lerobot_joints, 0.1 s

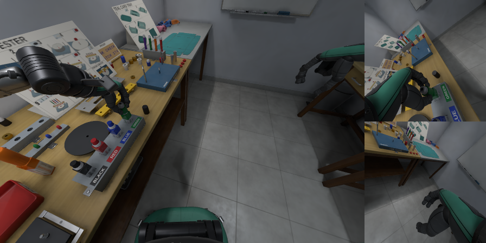R joints 97 93 -71 108 93 -68 4, 491 -422 201, 0 0 -100, 98 20 0, 47, tips 15 16 125, 24 77 125, 6 78 125, -9 41 66, -21 39 60. L joints 97 74 -84 130 63 -66 50, 483 201 120, 2 0 -100, -98 20 -2, 19, tips 17 -30 124, 24 -64 125, 6 -65 124, -10 -43 56, -22 -42 51. Torso joints 189. Base. Camera 166 -2 428, 63 -2 -78, -3 -100 1
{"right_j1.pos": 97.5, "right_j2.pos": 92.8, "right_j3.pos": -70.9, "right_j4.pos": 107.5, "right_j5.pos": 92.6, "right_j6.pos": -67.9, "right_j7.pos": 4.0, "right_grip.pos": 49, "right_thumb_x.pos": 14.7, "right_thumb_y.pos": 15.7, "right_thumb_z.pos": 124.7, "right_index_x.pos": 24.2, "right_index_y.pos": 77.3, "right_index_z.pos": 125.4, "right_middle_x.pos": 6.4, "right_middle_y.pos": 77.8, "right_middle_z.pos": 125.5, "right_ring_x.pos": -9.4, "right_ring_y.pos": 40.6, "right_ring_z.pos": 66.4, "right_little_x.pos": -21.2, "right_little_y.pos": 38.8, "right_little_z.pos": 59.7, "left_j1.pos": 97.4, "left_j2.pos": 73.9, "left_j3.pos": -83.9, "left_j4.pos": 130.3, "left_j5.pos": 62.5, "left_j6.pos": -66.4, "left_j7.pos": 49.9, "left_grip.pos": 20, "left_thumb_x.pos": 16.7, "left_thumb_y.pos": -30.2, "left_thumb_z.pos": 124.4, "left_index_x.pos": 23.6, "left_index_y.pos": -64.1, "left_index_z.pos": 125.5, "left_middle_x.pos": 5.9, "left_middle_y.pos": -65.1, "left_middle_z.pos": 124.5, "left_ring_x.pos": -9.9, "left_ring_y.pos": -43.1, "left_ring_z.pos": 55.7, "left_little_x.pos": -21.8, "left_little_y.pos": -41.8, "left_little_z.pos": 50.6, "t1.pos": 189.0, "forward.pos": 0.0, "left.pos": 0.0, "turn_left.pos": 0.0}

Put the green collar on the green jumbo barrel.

{"right_j1.pos": 97.7, "right_j2.pos": 92.8, "right_j3.pos": -70.7, "right_j4.pos": 107.5, "right_j5.pos": 92.7, "right_j6.pos": -68.2, "right_j7.pos": 4.0, "right_grip.pos": 49, "right_thumb_x.pos": 14.8, "right_thumb_y.pos": 15.3, "right_thumb_z.pos": 124.8, "right_index_x.pos": 24.3, "right_index_y.pos": 77.3, "right_index_z.pos": 125.4, "right_middle_x.pos": 6.4, "right_middle_y.pos": 77.2, "right_middle_z.pos": 125.4, "right_ring_x.pos": -9.5, "right_ring_y.pos": 40.6, "right_ring_z.pos": 66.5, "right_little_x.pos": -21.0, "right_little_y.pos": 38.8, "right_little_z.pos": 59.8, "left_j1.pos": 100.3, "left_j2.pos": 77.0, "left_j3.pos": -86.9, "left_j4.pos": 124.5, "left_j5.pos": 81.9, "left_j6.pos": -54.4, "left_j7.pos": 13.8, "left_grip.pos": 5, "left_thumb_x.pos": 17.6, "left_thumb_y.pos": -42.1, "left_thumb_z.pos": 120.5, "left_index_x.pos": 22.6, "left_index_y.pos": -56.4, "left_index_z.pos": 123.3, "left_middle_x.pos": 5.9, "left_middle_y.pos": -60.0, "left_middle_z.pos": 122.7, "left_ring_x.pos": -10.3, "left_ring_y.pos": -42.7, "left_ring_z.pos": 55.8, "left_little_x.pos": -21.1, "left_little_y.pos": -41.0, "left_little_z.pos": 51.3, "t1.pos": 187.3, "forward.pos": 0.0, "left.pos": 0.0, "turn_left.pos": 0.0}
